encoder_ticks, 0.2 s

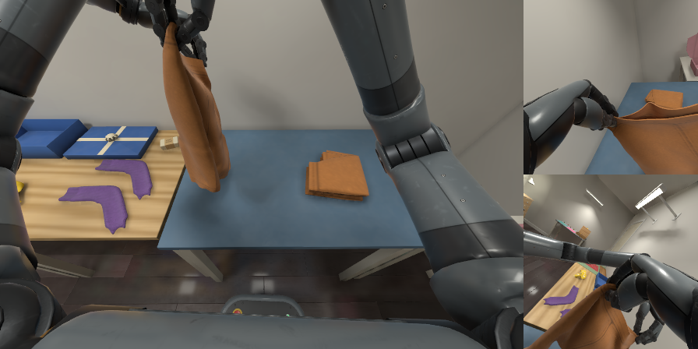R joints 77 26 -22 107 90 -73 4, 448 145 1230, 3 49 -87, 4 87 49, 0, tips 17 44 121, 24 56 125, 6 54 124, -13 49 121. L joints 72 67 -32 84 116 -77 -2, 622 180 1145, -13 -39 -91, -68 70 -21, 0, tips 15 -42 124, 24 -54 125, 6 -54 126, -13 -48 121. Torso joints 550. Base. Head 2 50. Camera 127 3 1301, 64 2 -77, 3 -100 0
2925,2342,1802,3269,3069,1213,2094,0,17,44,121,24,56,125,6,54,124,-13,49,121,2868,2806,1681,3007,3368,1168,2020,0,15,-42,124,24,-54,125,6,-54,126,-13,-48,121,550,0,0,2048,2070,2616

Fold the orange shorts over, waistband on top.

2928,2333,1780,3274,3052,1219,2105,0,21,69,108,22,37,116,6,44,119,-13,49,121,2885,2793,1686,2978,3362,1139,1955,0,22,-81,104,22,-31,115,6,-40,118,-13,-48,121,550,0,0,2048,2070,2616
